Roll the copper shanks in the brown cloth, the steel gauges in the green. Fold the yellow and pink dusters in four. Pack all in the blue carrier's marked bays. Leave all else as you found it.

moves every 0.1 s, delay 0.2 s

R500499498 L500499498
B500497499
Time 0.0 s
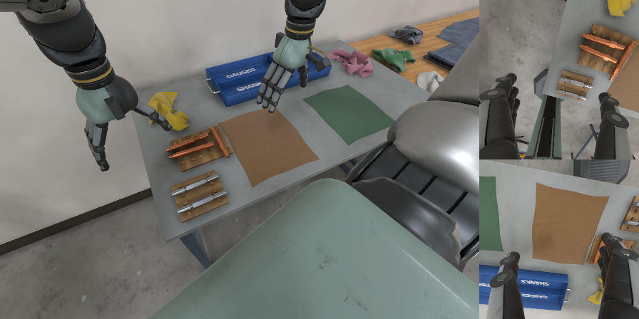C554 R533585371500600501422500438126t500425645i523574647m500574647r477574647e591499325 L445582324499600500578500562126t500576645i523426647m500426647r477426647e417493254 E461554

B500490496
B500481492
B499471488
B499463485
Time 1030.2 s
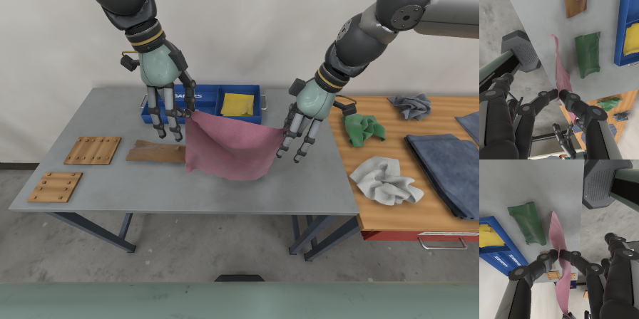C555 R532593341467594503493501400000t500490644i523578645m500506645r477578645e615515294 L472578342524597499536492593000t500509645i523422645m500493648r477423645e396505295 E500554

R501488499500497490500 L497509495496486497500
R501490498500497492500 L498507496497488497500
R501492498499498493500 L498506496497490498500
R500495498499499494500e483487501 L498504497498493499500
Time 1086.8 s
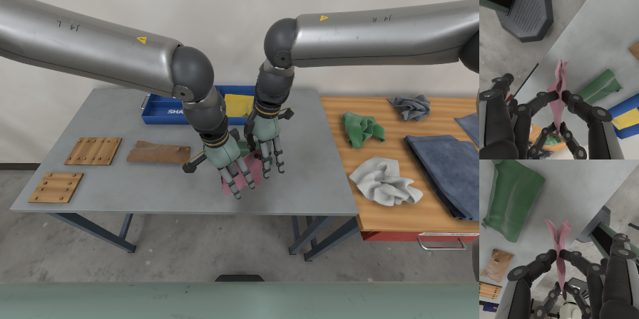C555 R514619342487599491554500416001t500489644i523588640m500507645r477578645e586527316 L494618328514599508446501584000t500511643i523422645m500494644r477422645e417519313 E500554

R503498490500516500500 L497498503500515500500
R503498490500516500500 L497498504500515500500
R502498490500515500500t500506498m500493497 L497498504500515500500
R502499490500514500500m500494497 L497499503500514500500
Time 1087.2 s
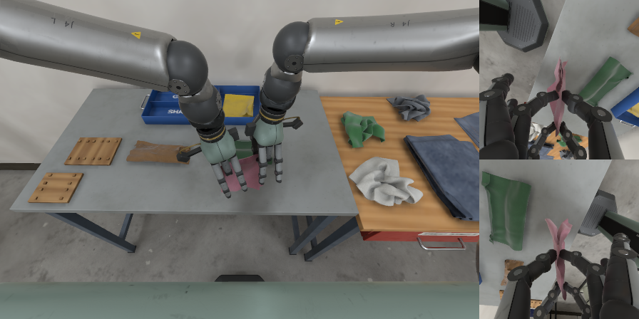C555 R515618338485599494532499405001t500489644i523588640m500507645r477578645e591529315 L492618330515599505468500595000t500511643i523422645m500494643r477422645e415519313 E500554

R502499491500512500500t500505498 L498499503500512500500
R502499492500511500500 L498498503500511500500
R502499493500509500500t500505498 L498498502501510500500
R502499494500507500500 L499499502501508499500
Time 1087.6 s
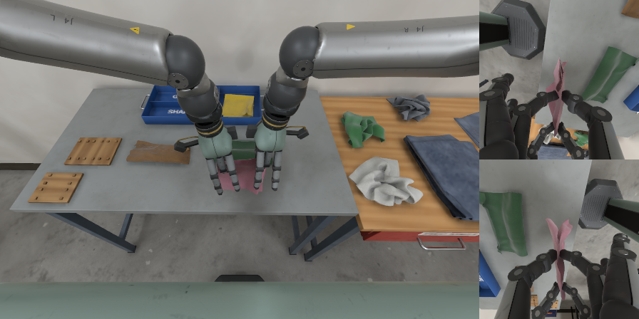C555 R516618335484599497512499401001t500489644i523588640m500507645r477578645e594530314 L491618331515599501488501599000t500511643i523422645m500494643r477422645e414518312 E500554

R501499496500505499500 L499499501500505500500
R500499497500503499500 L499499500500503500500
L499499499500501500500
hold
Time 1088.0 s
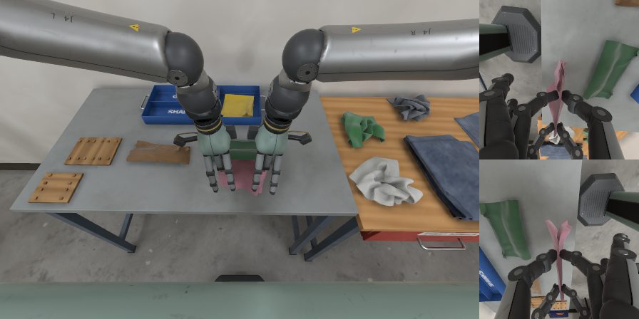C555 R517618333485599499502499400001t500489644i523588640m500507645r477578645e596531313 L491617333516599500499500600000t500511643i523422645m500494643r477422645e414518312 E500554

hold
hold
R500499499
hold
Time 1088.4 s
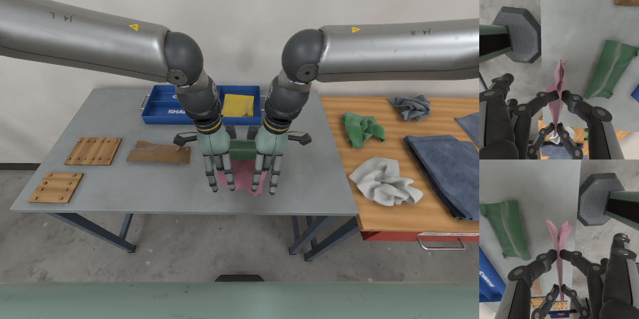C555 R517618333485599499502499400001t500489644i523588640m500507645r477578645e596531313 L491617333516599500499500600000t500511643i523422645m500494643r477422645e414518312 E500554

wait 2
B501500500
B506500500
B513501500
R500500501500501500500 B521501500
